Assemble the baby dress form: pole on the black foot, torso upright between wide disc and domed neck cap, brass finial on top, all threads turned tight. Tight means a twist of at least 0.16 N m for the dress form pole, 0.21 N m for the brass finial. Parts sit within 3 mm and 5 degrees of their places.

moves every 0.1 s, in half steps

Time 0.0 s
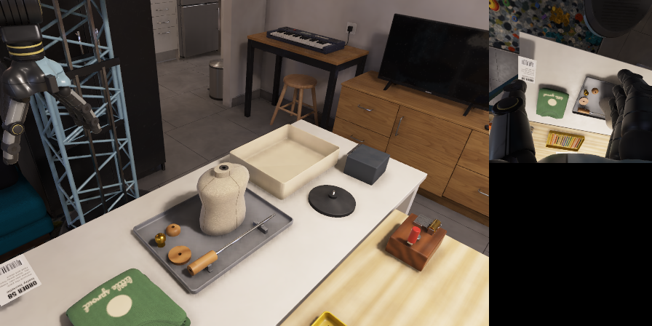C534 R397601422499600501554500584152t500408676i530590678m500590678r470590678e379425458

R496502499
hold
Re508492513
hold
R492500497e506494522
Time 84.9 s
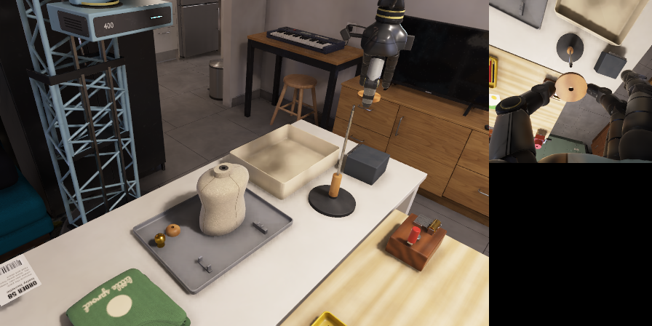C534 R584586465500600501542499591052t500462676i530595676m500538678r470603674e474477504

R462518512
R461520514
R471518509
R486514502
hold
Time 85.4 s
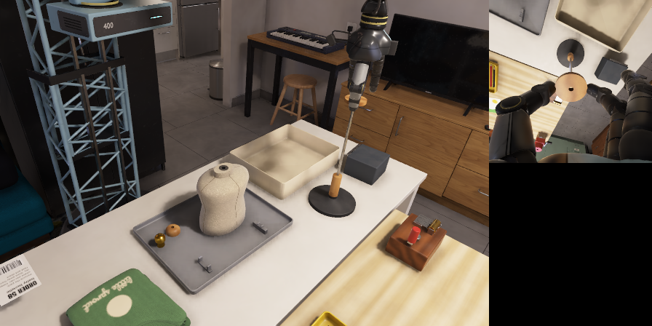C534 R577590468501600500542500591052t500462676i530595676m500538678r470603674e471471505

R496504499
hold
hold
hold
R497504498
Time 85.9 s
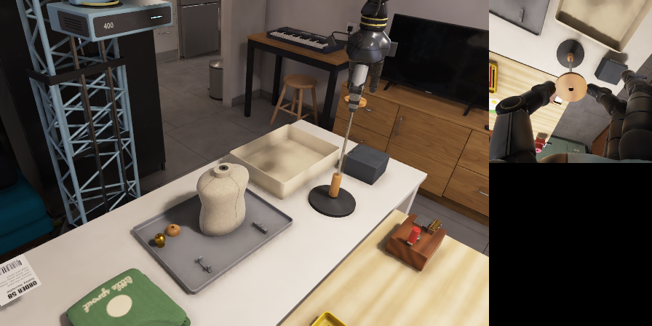C534 R577591468500600500542500591052t500462676i530595676m500538678r470603674e471471505

R494508498
R494512498
R496512499
R497512498
R497512498
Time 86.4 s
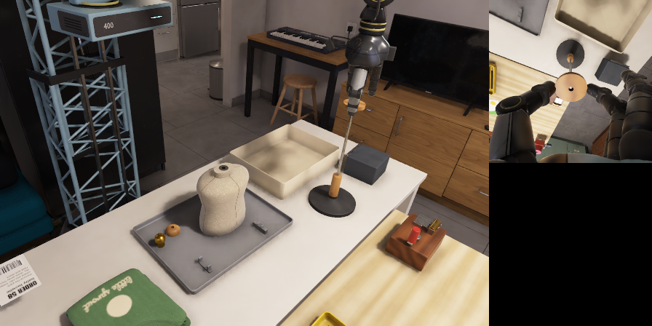C534 R577593468500600500542500591052t500462676i530595676m500538678r470603674e472472505

R495512496
R497510498e546560525
R496510499
R497510500
R494512498
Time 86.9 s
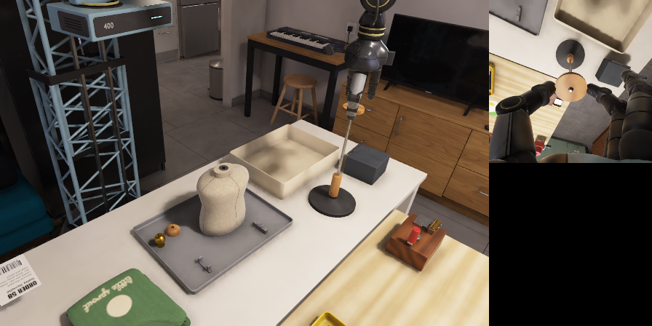C534 R577596468500600500542500591052t500462676i530595676m500537678r470603674e473474505

R495510496
R495508496
R497502498
hold
hold
hold
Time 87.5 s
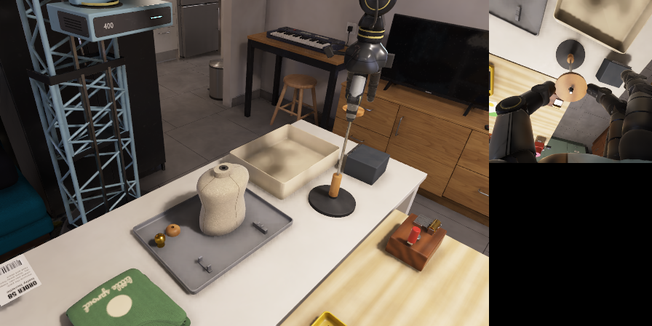C534 R577597468500600500542500591052t500462676i530595676m500538678r470603674e473474505

R494510498498502496500
R494522498497502490500
R493530500492500484500
R493534500489500477500
R492538501487500471500
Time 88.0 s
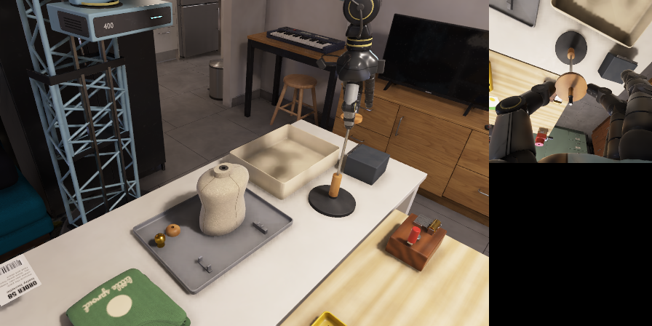C534 R577604468513599494543500590052t500462676i530595676m500538678r470603674e471470506

R490542500485500467500
R490544500484500464500
R490548500482500463500
R488558499483500466500
R490572500485498469500
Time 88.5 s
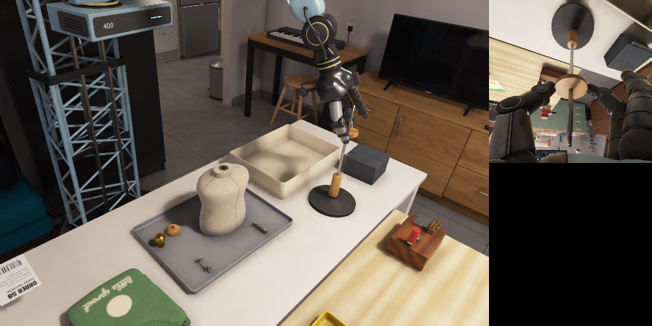C534 R576617469541589480543500590052t500462676i530595676m500537678r470603674e469465508

R491582499491498481500
R494586498497500490500
R494588498
R494588498
R495580496
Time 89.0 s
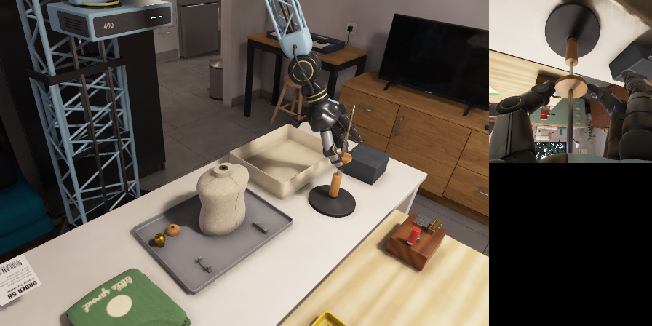C534 R576638469547586479542500591052t500462676i530595676m500537678r470603674e477479507

R495568496t500508499m500486497
R495554496
R494542498
R494530498
R497518498
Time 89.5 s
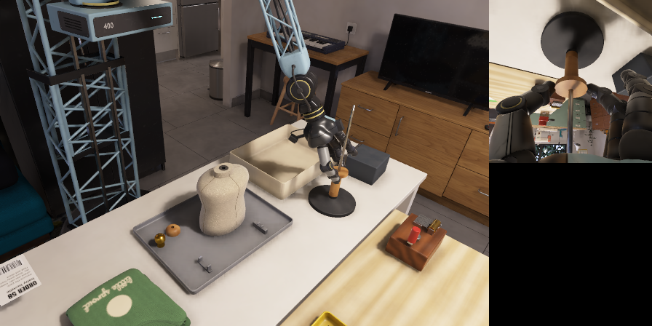C534 R576649469547586478542500591052t500462676i530595676m500537678r470603674e481489506

hold
R494504498
hold
hold
Rm500489497r500506496
Rt500501502i500499501m500494500r500503498
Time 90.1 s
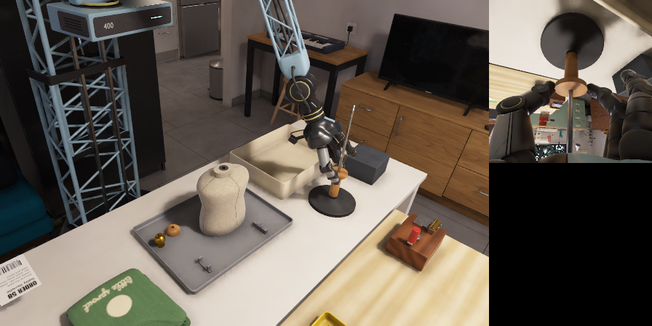C534 R576650469547586478542500591052t500462676i530595676m500537678r470603674e482490506

Rt500479506i500498501m500511504r500502498
Rt500460504i500496502m500530505r500496502
Rt500451498m500547500r500491503
Rt500462495i500497501m500538497
hold
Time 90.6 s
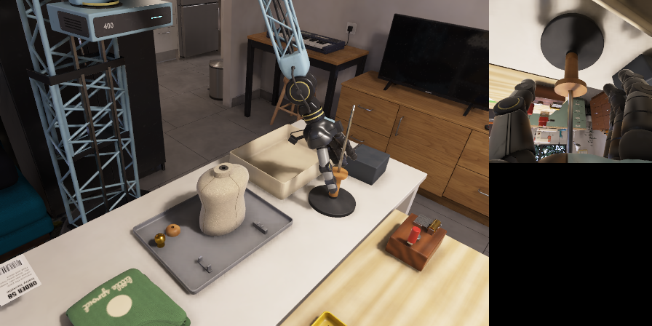C534 R576650469547586478542500591138t500417679i530591678m500579681r470592678e482490506

Rt500490497m500512497r500498500
hold
Rt500499499i500498500m500501499r500497500
R491492499t500504499i500495500m500494499r500495500
R486482502t500508500i500492500m500491500r500492500
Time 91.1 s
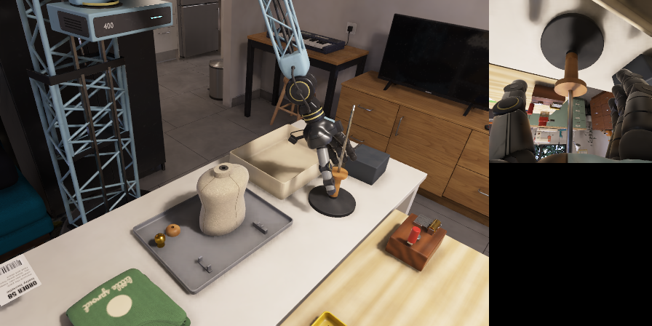C534 R576650469547586478542500591152t500409676i530589678m500588678r470589678e481490506

R475468504t500510500m500495500r500491500
R461460506t500503500i500496500m500496500r500496500
R442454502503512507500t500502499i500496500m500496500r500496500
R421456500508526513500t500501499
R410460499513538519500
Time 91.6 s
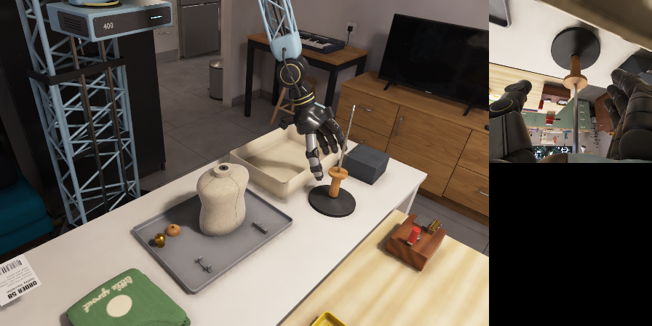C534 R567641470543587477547500588138t500417676i530579678m500579678r470579678e478476511

R403466494517548524500t500500501
R404474490521554525500t500504501i500498500m500498500r500498500
R409478489524556525500t500502500i500500499m500501500r500500499e524502556
R413480484528556523500t500503500i500499500m500499500r500499500e520510534
R416482479529556518500t500500499i500501500m500501500r500501500e516514516
